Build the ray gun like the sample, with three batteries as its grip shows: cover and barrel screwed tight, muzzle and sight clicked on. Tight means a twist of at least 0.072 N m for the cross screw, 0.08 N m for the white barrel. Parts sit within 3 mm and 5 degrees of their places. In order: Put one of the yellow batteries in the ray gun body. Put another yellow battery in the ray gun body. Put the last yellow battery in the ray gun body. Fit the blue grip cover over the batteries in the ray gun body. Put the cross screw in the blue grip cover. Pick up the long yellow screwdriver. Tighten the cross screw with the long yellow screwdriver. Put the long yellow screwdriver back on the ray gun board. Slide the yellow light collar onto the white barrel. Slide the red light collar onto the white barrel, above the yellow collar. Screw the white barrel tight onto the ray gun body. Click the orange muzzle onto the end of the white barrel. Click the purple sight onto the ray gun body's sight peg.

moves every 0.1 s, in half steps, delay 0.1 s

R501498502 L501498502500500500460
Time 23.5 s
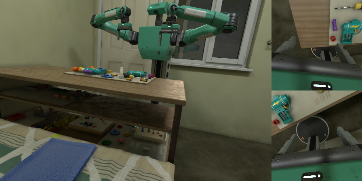C513 R469469571500600501414500551110e397426628 L549478503500600500414500552110e641436503

L495506498500506500460
L485516492500518500460
L469534480500534500460
R499500503 L457552471500548500471
L445566461500562500500
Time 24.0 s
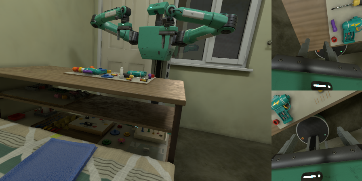C513 R469469571500600501414500551110e397426628 L543485499500600500428500570030e636439500

L435578455500574500500e439528471
L429584452498580501500e426530471
L428584450498582501500e425532474
L430584449498582501500
L431584451499580503500
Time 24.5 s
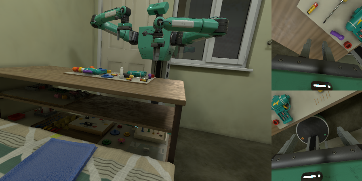C513 R469469571500600501414500551110e397426628 L525507486500600500492500600030e617448493

L435578455499574503500
L445568461498564501500
L460556471498546501500e447526494
L475540484498528501500e467516497
L489522492498514501500
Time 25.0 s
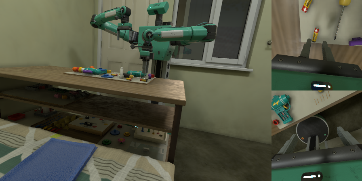C513 R469469571500600501414500551110e397425628 L512524476500600500541500591030e603456491

hold
hold
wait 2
L500498500
L501500502
L502510504
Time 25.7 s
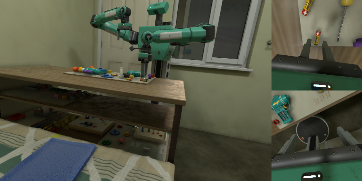C513 R469469572500600501414500551110e397425628 L512526476500600500543500590030e602456490

L502522504500502500500
L502532504
L502534504
L503532501
L501524502500500500496
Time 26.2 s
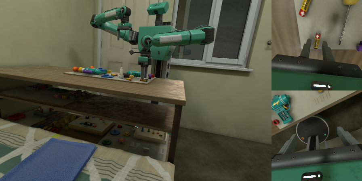C513 R469469572500600501414500551110e397425628 L512533477500600500544500590030e602461491

hold
R501498502 L501502502500500500496
hold
L501498502498500501496
hold
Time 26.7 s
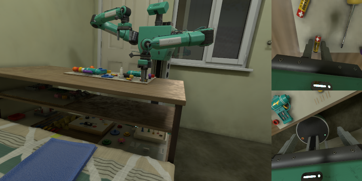C513 R469469572500600501414500551110e397425628 L512536476500600500544500590018e602461491

L501498502500500500496
hold
L501498502500500500496
hold
L501494502500500500496
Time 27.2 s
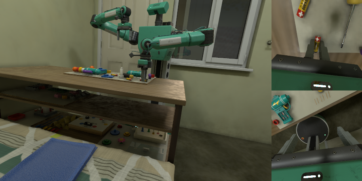C513 R469469571500600501414500551110e397425628 L512535477500600500544500590013e602461491

L502480504500498500500
L502462512500492500500e499480498
L500450538500472500500e506474499
L498448564500450500500e502476499
L497460588500430500500
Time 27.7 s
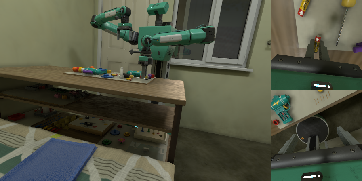C513 R469469571500600501414500551110e397426628 L512528482500600500530500595013e603456491

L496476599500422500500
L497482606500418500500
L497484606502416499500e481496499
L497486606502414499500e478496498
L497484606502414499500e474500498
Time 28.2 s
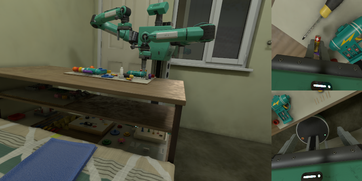C513 R469469571500600501414500551110e397426628 L511522508500600499459501591013e601455490

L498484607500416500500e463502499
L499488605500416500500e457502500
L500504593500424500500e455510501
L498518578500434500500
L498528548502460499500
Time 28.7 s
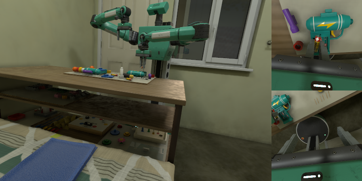C513 R469469572500600501414500551110e397426628 L510521535500600499409500540013e590457490

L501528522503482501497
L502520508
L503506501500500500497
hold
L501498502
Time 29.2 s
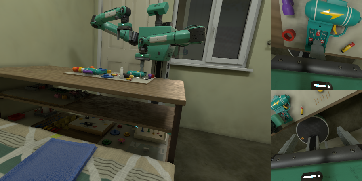C513 R469469571500600501414500551110e397426628 L510526539500600500404500528000e588460491

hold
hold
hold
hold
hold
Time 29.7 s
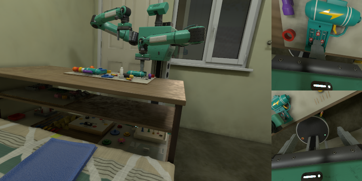C513 R469469572500600501414500551110e397426628 L510526539500600500404500528000e588460491

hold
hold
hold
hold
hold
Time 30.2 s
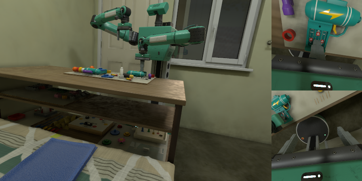C513 R469469572500600501414500551110e397426628 L510526539500600500404500528000e588460491

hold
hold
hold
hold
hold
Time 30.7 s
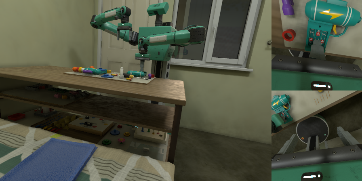C513 R469469572500600501414500551110e397426628 L510526539500600500404500528000e588460491

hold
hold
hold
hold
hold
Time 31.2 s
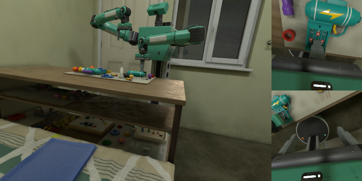C513 R469469572500600501414500551110e397426628 L510526539500600500404500528000e588460491

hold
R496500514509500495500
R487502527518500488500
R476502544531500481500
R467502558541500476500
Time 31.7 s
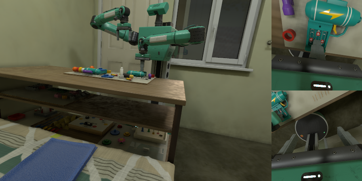C513 R467469575506599510414500551110e395430631 L510526539500600500404500528000e588460491

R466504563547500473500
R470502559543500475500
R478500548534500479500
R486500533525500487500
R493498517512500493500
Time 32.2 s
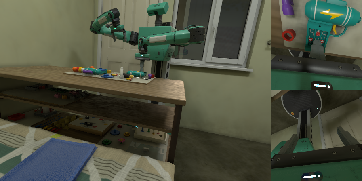C513 R459470589527586543414501552110e391438640 L510526539500600500404500528000e588460491

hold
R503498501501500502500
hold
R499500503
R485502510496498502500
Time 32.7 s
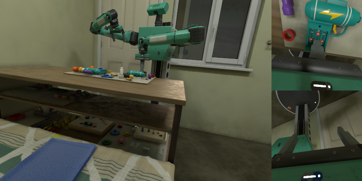C513 R459470591528584547414500552110e391438640 L510526539500600500404500528000e588460491

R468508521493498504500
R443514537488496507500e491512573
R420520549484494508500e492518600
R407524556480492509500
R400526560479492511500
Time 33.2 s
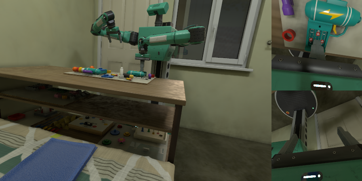C513 R444474599522589539413501548110e390443662 L510525539500600500404500528000e588460491

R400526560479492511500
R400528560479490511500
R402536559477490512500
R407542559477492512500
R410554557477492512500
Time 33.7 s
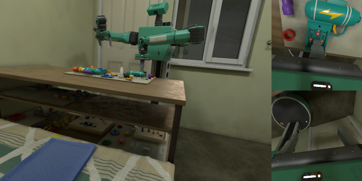C513 R418483615511597521409502541110e398452696 L510526539500600500404500528000e588460491

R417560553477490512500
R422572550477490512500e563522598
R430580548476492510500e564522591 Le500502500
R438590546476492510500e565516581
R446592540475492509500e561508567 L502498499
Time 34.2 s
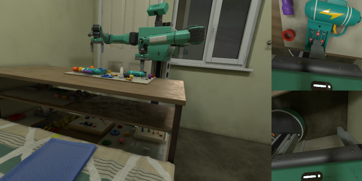C513 R397502629502600500406501534110e414457721 L510526539500600500404500528000e588460491

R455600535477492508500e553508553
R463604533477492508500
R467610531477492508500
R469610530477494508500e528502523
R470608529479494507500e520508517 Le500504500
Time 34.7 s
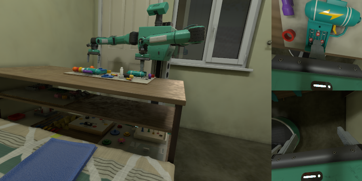C513 R386530638496598479403501526110e426458733 L510526539500600500404500528000e589460491

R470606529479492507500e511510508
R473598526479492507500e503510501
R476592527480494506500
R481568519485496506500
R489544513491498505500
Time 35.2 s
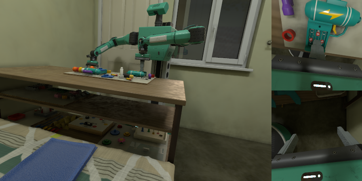C513 R378556645493592462402501520110e427461734 L510526539500600500404500528000e589460491

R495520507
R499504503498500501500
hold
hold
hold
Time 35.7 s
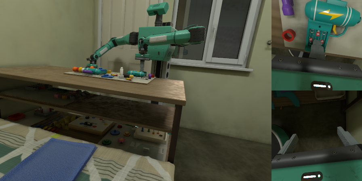C513 R377561646491591459402500519110e427461733 L510526539500600500404500528000e589460491

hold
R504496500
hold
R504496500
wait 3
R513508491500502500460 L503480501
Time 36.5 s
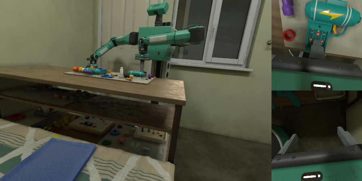C513 R377560646491591459402500519110e427461733 L510526539500600500404500528000e589460491

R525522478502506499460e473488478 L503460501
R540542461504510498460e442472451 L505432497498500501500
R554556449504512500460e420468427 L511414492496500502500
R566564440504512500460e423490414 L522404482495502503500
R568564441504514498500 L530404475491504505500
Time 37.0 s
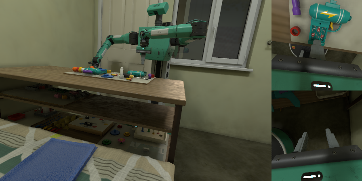C513 R388573636489592463404500527029e413456720 L512508537499600498404500529000e592450490

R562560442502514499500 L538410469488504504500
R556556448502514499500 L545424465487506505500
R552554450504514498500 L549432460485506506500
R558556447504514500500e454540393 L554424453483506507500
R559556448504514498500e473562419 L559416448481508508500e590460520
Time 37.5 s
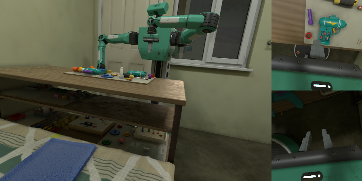C513 R403588621486593467408500539030e397462693 L523487527493599485406499534000e610439493

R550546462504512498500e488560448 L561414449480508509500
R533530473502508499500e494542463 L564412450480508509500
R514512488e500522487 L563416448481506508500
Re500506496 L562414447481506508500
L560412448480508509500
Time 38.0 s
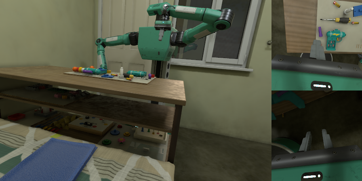C513 R410596615485594470410500544030e395471685 L540464513484594469409498541000e634432501

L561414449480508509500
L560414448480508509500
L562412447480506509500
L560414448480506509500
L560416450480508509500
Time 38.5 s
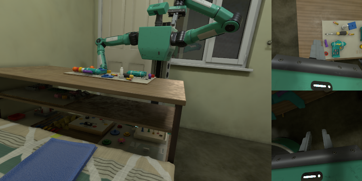C513 R410595615485594470410500544030e395471685 L556441498474585454412498547000e653434511

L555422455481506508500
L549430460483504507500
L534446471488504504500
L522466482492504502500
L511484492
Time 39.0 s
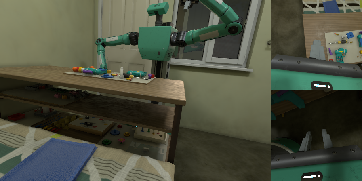C513 R410595615485594470410500544030e395471685 L566425489467577446415500552000e660436516

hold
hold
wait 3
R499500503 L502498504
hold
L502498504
